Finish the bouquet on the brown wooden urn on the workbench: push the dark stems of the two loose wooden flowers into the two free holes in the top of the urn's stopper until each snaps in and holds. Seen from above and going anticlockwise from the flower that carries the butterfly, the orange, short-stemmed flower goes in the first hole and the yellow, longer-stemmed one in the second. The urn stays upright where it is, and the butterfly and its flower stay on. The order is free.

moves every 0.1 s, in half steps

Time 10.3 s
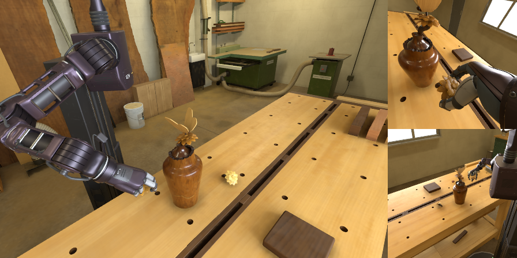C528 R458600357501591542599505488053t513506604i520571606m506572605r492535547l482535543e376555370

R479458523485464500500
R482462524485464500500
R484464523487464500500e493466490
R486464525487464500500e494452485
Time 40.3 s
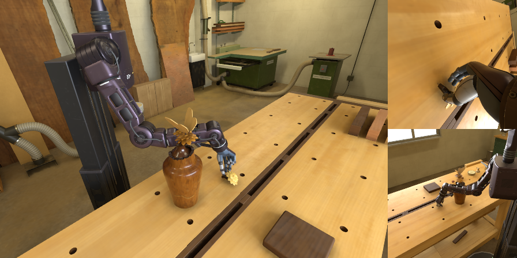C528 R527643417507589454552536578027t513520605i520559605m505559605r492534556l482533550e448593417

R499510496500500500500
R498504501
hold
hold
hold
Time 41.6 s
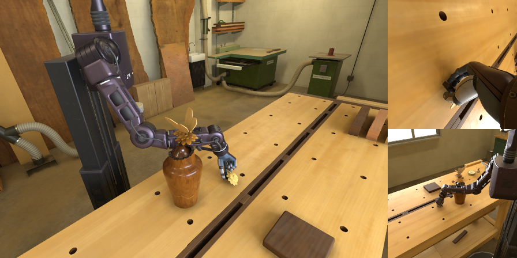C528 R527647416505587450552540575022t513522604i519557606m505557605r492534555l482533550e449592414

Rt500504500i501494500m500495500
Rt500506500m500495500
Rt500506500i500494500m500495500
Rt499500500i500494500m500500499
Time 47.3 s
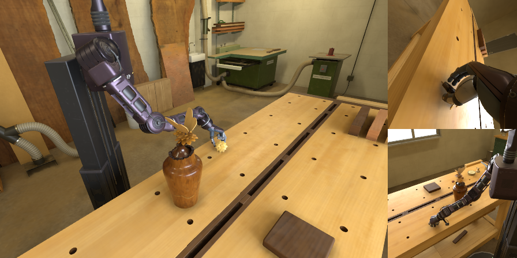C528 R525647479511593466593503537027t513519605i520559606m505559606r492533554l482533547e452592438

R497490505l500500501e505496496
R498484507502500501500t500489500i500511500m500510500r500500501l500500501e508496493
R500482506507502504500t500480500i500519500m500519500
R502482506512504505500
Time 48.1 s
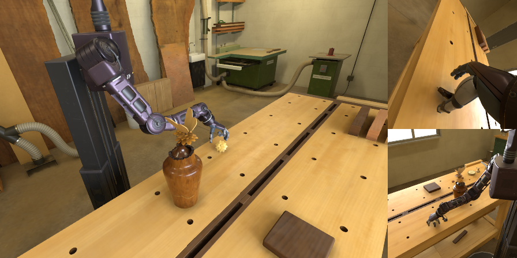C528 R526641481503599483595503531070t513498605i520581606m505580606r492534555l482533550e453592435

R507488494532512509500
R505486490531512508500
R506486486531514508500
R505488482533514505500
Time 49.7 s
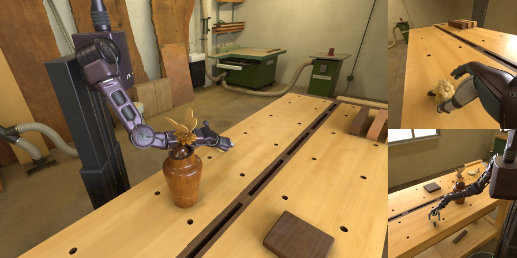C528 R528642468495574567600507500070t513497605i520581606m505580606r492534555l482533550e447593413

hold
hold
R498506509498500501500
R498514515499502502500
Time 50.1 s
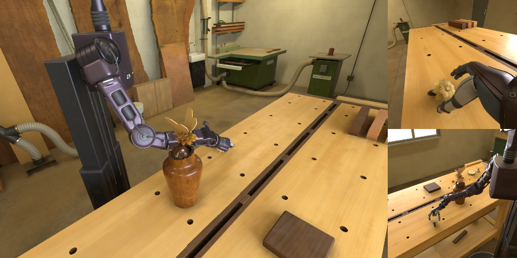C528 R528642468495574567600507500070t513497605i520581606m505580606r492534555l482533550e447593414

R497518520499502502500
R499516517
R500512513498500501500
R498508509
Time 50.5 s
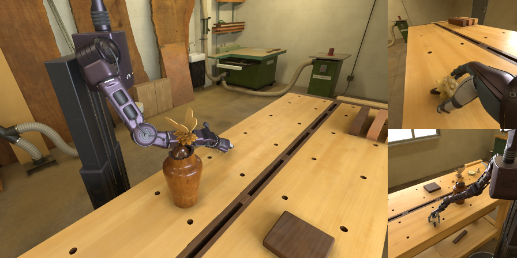C528 R528646471494575566600508499070t513497605i520581606m505580606r492534555l482533550e448593417

R498504507498502501500
R499500504
hold
hold
Rt500504500i500496500m500496500
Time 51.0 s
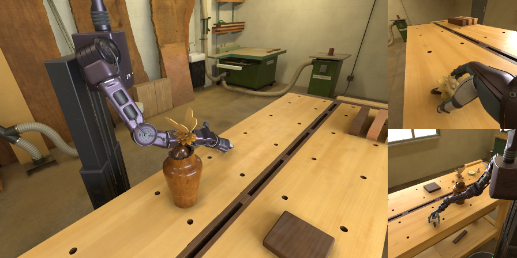C528 R528646472495575566600509498070t513497605i520580606m505580606r492534555l482533550e448594418

Rt500510500i500490500m500490500
Rt500511500i500489500m500490500
Rt500502500i499500500m500499500
Rt500506500i500499500m500498499r500500498l500500499
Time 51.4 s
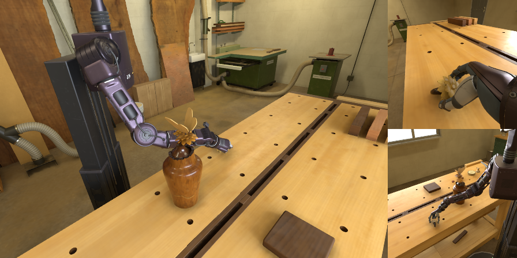C528 R528646472495575566600509499056t513504605i520573606m505573606r492534555l482533550e448594418

R499498502500498500500t500508500l500500498
R499496502i500496500m500496499r500500497l501500498
R499494502t500508500i500496500m500495500l501500498
R499486502i499495500m500494500r500500498l501500498
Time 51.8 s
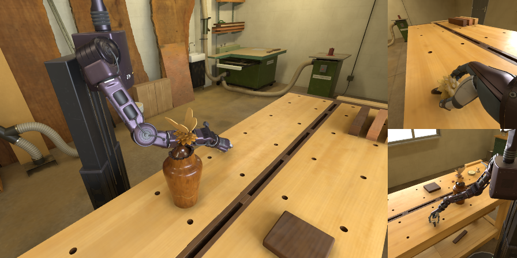C528 R528645472494575566600509499054t513506605i520573606m505573605r492533553l483533547e448593417

R499478502r500500498l500500498
R499468502r500500498l500500498
R499466502
R499476502t501509500i500496500r500500498l500500498
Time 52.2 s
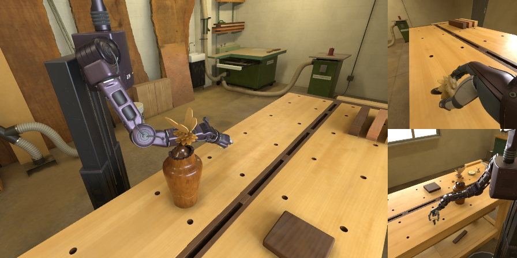C528 R528639472494575566600509499054t513506605i520573606m505572605r492533551l482533546e447594416

hold
hold
Rr500501498l500501499
hold
R489494499498498499500
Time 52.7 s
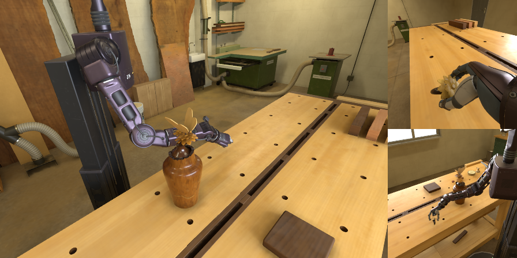C528 R528638472494575566600509500054t513506605i520573606m505572605r492534548l482534544e447594416

R471484492494492493500
R445472483489484491500
R421460477486476487500t500509500r499501499l500501499
R409456472485474486500
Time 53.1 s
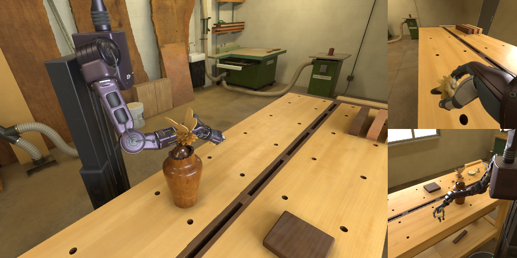C528 R516632467492581558599501511054t513506605i520573606m505572605r492535547l482535543e439595407

R404456472485472486500
R406456471484470488500
R408456470484470488500r500501500
R410458464484468488500
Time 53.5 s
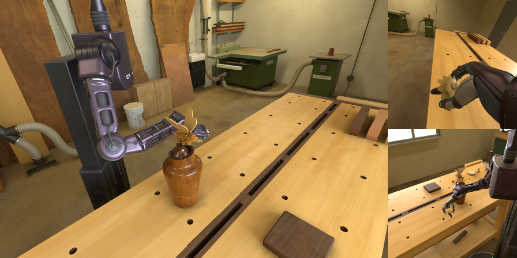C528 R498624461490587548596495529054t513506605i520573606m505572605r491535547l482535543e428591392

R414462456484466488500
R425464451486466487500
R434466446486466487500
R445468441484464488500
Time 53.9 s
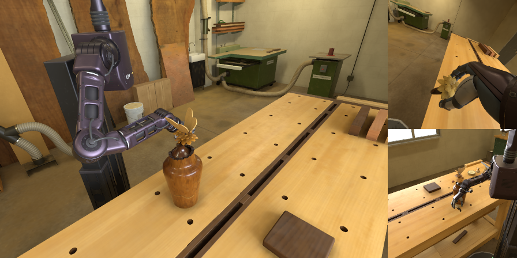C528 R481616448489594534583490554054t513506605i520573606m505572605r491536547l482535543e421578374

R453470439484464488500
R461472436484466488500
R466472435484468488500
R471474436484468488500
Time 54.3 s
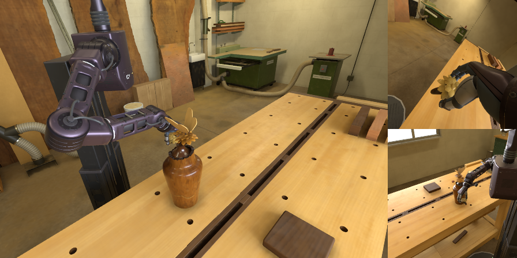C528 R473610434492598520567490574054t513506605i520573606m505572605r491536547l482535543e420557360

R474478439483468486500
R476484445483468486500
R475490451483468486500
R475494455483468486500
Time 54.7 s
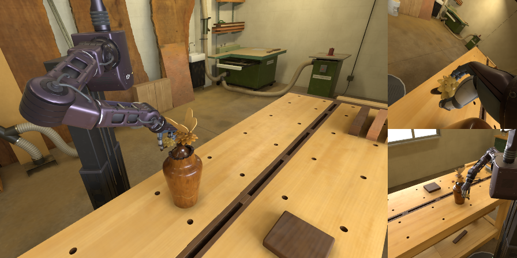C528 R467607421499600507547494588054t513506605i520573606m505572605r491536547l482535543e420536353

R474498460483468486500
R472502462484466488500
R475504465482466489500
R477502465482466489500
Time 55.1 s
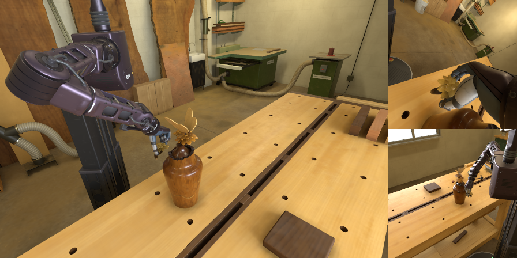C528 R462607412509600496524502597054t513506605i520573606m505572605r491536547l482535543e421523353

R478500469483466490500
R483498470483466492500
R487494468483466492500
R491488469484466494500
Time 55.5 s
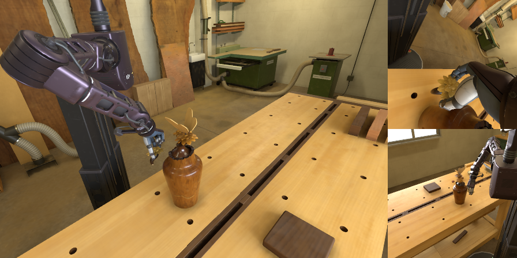C528 R459606405517598487500513599054t513506605i520573606m505572605r491536547l482535543e422514353

R496482472482464497500
R500476473483464499500
R503472474485464498500
R504468478485464500500
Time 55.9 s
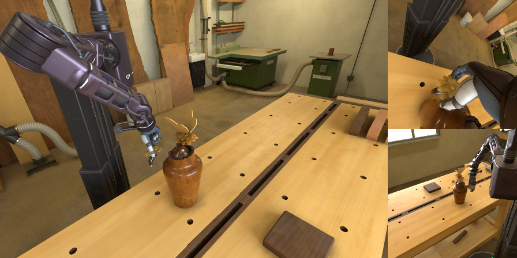C528 R459601398523596482475524594054t513506605i520573606m505572605r491536547l482535543e423507355

R505464482486462502500
R506462484488462501500
R506462486488464503500
R507462488490464503500
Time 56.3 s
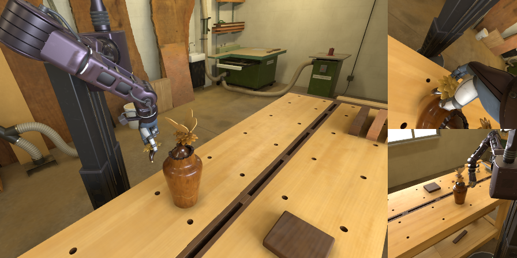C528 R460593394526594480450531581054t513506605i520573606m505572605r491536547l482535543e423501356

R507464490492462502500
R507466494493462504500
R507470496493462504500
R507474496495462504500e509492504
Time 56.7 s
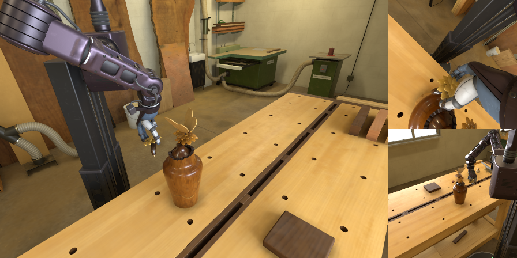C528 R462586392530594484429533562054t513506605i520573606m505572605r491536547l482535543e423499357

R508476498495462504500
R510476499495462504500
R511478501494462502500
R511480501496462501500e514492506
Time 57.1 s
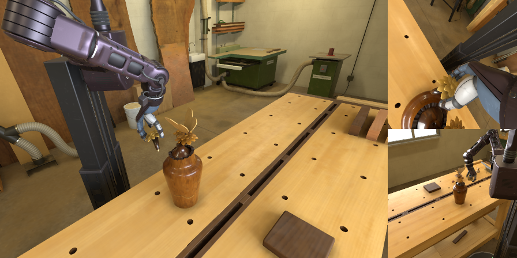C528 R464581392532594489414533538054t513506605i520573606m505572605r491536547l482535543e426498358

R511480501496462501500e521474515
R511480503494462502500e527462521
R512482507494462502500e526470517
R512482507496462501500e525470522
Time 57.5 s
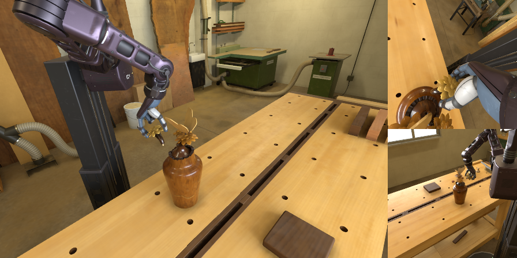C528 R466577392533594495406533512054t513506605i520573606m505572605r491536547l482535543e431492361

R512482507496462501500e527462528
R511484509496462501500e526468526
R510484514497462503500
R511486516497462503500t499508500i499496500
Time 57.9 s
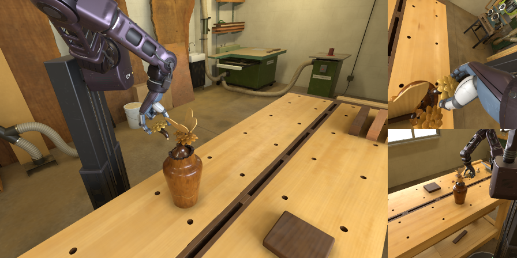C528 R468574394532595502406531485054t513506605i520573606m505572605r491536547l482535543e436485366

R511488516497462503500
R508490514497466503500
R506492515497472503500
R503494512499482502500
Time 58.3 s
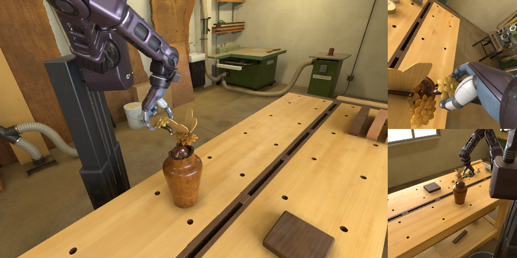C528 R470572397528596507412529463054t512506605i520573606m505572605r491536547l482535543e441483369

R502496506500492500500
hold
R499500502500500500500
hold
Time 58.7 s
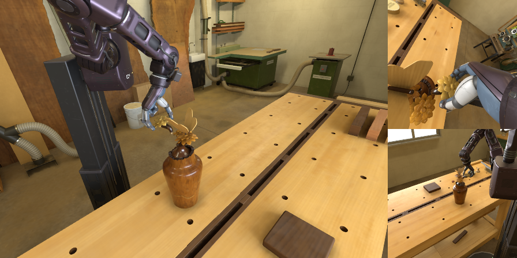C528 R470572397528596508413529461054t512506605i520573606m505572605r491536547l482535543e441483369

hold
hold
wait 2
R501498504t501509500
hold
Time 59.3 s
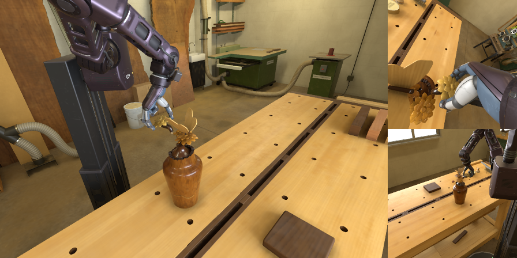C528 R470572397528596508412529461054t512506605i520573606m505572605r491536547l482535543e441483370

hold
hold
R498512494498498499500
R499524484
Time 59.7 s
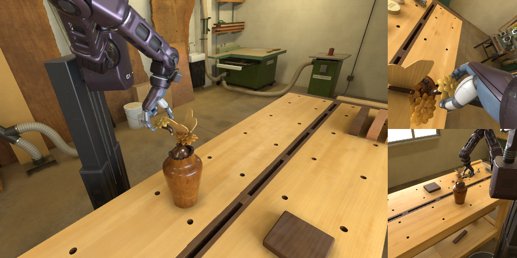C528 R470573396529596507413529460054t513506605i520573606m505572605r491536547l482535543e442483370

R503528480
R508526483
R511518488
R513512494
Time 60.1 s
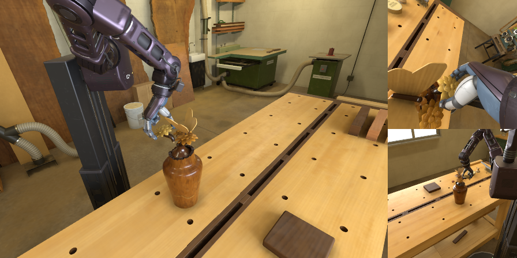C528 R472578393528596507413529460054t513506605i520573606m505572605r491536547l482535543e443487368

R515506500
R513504502
R511502501
R509500502
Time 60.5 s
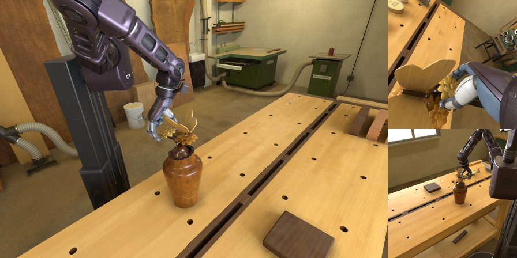C528 R475579392529596507413529460054t513506605i520573606m505572605r491536547l482535543e445488368

hold
hold
hold
R499500502498498501500
R498500501
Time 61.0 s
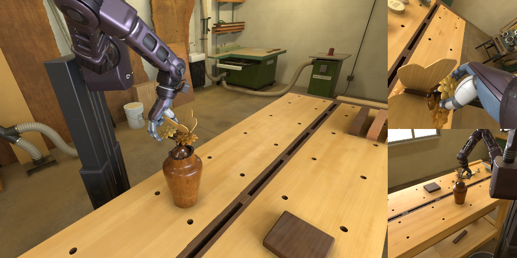C528 R475579392528596507413528459054t513506605i520573606m505572605r491536547l482535543e446487369

hold
hold
R499502502
hold
R501504502
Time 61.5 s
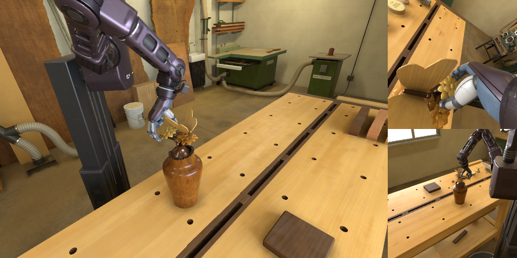C528 R475580392528596507413528459054t513506605i520573606m505572605r491536547l482535543e446488369

hold
hold
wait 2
R499500504
hold
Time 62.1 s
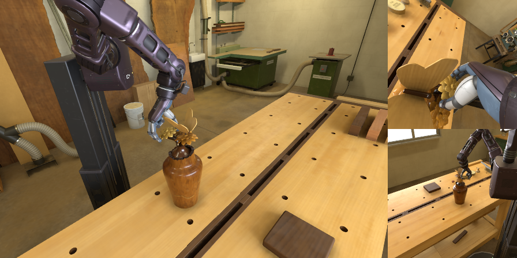C528 R475580392528596507413528459054t513506605i519572606m505572605r491536547l482535543e446488369

R501500504
R501500504
hold
hold
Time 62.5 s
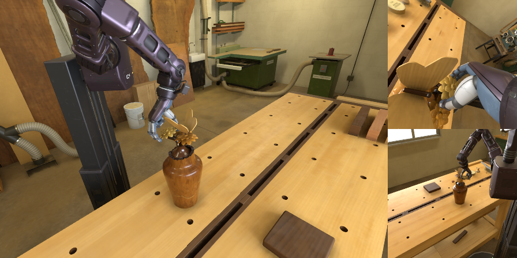C528 R475580392528596506413528459054t513506605i519572606m505572605r491536547l482535543e447488369

R501498502
R501494502
R499494504
R499494504
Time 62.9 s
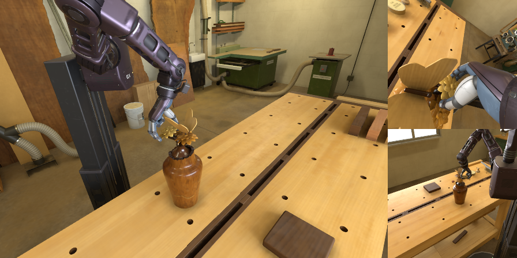C528 R475579392528596507413528459054t513506605i519572606m505572605r491536547l482535543e446487369

R499498504
hold
R499502502
hold
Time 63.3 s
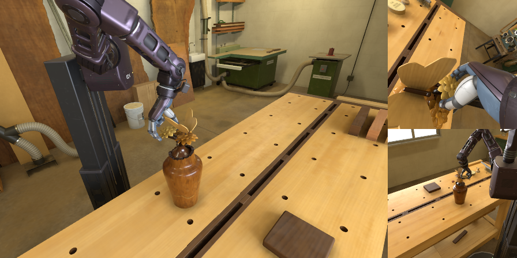C528 R475579393528596507413528459054t513506605i519572606m505572605r491536547l482535543e446487369

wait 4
R501500502
hold
hold
R499500502
hold
hold
R499500502
hold
hold
R499502502
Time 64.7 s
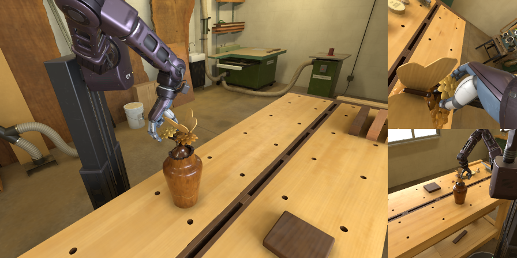C528 R475580392528596507413528459054t513506605i519572606m505572605r491536547l482535543e446488369

hold
R499502502
R501502502
hold
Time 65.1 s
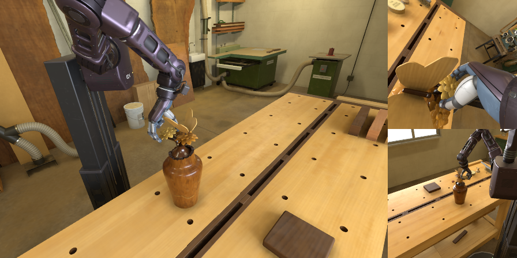C528 R475580392528596507413528459054t513506605i519572606m505572605r491536547l482535543e447488369

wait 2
R499500502
R499502502
R499504502
hold
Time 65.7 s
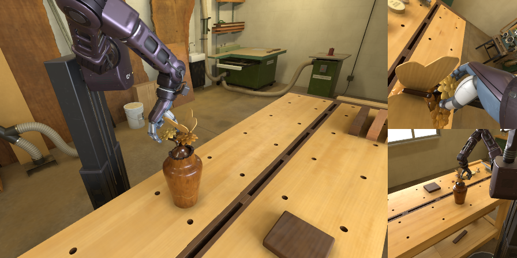C528 R475581392528596507413528459054t513506605i519572606m505572605r491536547l482535543e447488369

R501502504
hold
hold
hold
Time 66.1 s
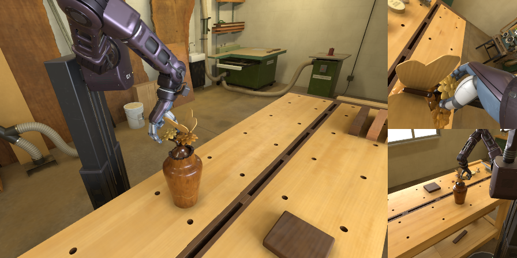C528 R475581392528596507413528459054t513506605i519572606m505572605r491536547l482535543e447488369

Rt500504500i500498500m500498500
Rt499500500i500499500m500499500
Rt500498500i500502500m500502500
Rt500496500i500505500m500504500
Rt500492500i500509500m500510500r500500501l500500501
